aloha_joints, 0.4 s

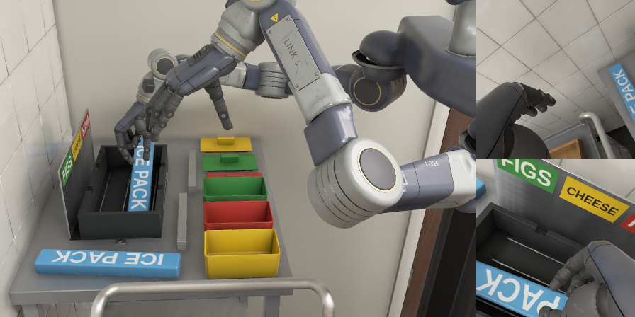R joints 50 78 -67 59 75 -76 19, 623 -347 123, -18 30 -94, 96 -14 -23, 11, tips 15 29 125, 15 65 126, 7 43 74, -10 40 66, -22 39 59. L joints 14 107 -53 75 63 -110 52, 535 49 389, 0 0 -100, -100 0 0, 96, tips 15 12 123, 21 -106 124, 4 -106 125, -13 -107 122, -28 -104 102. Torso joints 574. Base. Camera 623 802 754, -19 -85 -49, -98 20 2
[0.238, 1.874, -0.933, 1.306, 1.101, -1.924, 0.899, 1.00, 0.015, 0.012, 0.123, 0.021, -0.106, 0.124, 0.004, -0.106, 0.125, -0.013, -0.107, 0.122, -0.028, -0.104, 0.102, 0.868, 1.366, -1.164, 1.026, 1.305, -1.330, 0.337, 0.11, 0.015, 0.029, 0.125, 0.015, 0.065, 0.126, 0.007, 0.043, 0.074, -0.010, 0.040, 0.066, -0.022, 0.039, 0.059, 0.574, 0.000, 0.000, 0.000]

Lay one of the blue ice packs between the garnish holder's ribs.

[0.238, 1.875, -0.933, 1.306, 1.101, -1.924, 0.899, 1.00, 0.015, 0.012, 0.123, 0.021, -0.106, 0.124, 0.004, -0.106, 0.125, -0.013, -0.107, 0.122, -0.028, -0.104, 0.102, 0.853, 1.392, -1.261, 1.130, 1.146, -1.324, 0.400, 0.38, 0.015, 0.012, 0.125, 0.015, 0.082, 0.126, 0.007, 0.043, 0.074, -0.010, 0.040, 0.066, -0.021, 0.039, 0.059, 0.574, 0.000, 0.000, 0.000]
